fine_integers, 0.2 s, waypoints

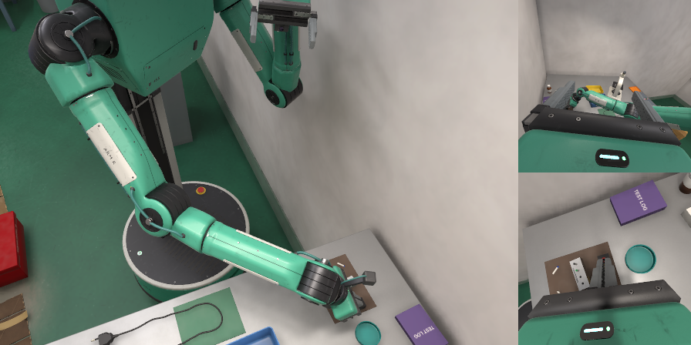R 800 -170 38, 39 43 -81, 73 -68 -1, 3. L 450 13 542, 51 -85 -15, -85 -52 9, 110. Camera 819 -625 969, -36 54 -76, 83 56 0
80036,-17003,3792,-25404,-11039,-8165,276,45002,1287,54243,17534,-8989,14306,11000

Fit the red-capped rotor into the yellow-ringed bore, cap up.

80049,-16972,3632,-25408,-11044,-8156,1276,45053,1297,54225,17531,-8987,14312,11000
